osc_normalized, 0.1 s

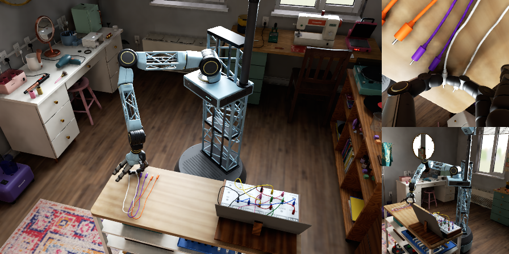R 705 98 7, 14 -2 -99, 98 -16 15, 5, tips 0 -17 157, 30 122 160, 0 11 159, -30 122 160. Base. Camera 1189 1318 1410, -46 -62 -63, -80 60 0

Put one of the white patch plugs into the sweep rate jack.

[0.000, 0.000, 0.009, 0.000, 0.000, 0.000, 1.00, 0.000, 0.000, 0.000, 0.000, -0.014, 0.010, 0.000, 0.000, 0.000, 0.000, -0.014, 0.010, 0.000, 0.000, 0.000]
